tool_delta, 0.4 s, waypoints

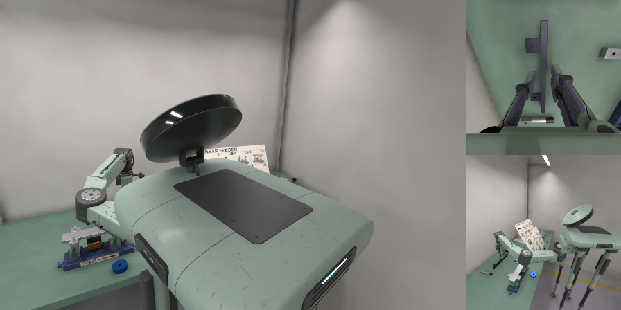R -506 654 1114, 0 100 0, 46 0 -89, 28. Base. Camera 1580, 1 33 94, 100 -3 0

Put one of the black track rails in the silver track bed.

R501501539500500500495 B500500500
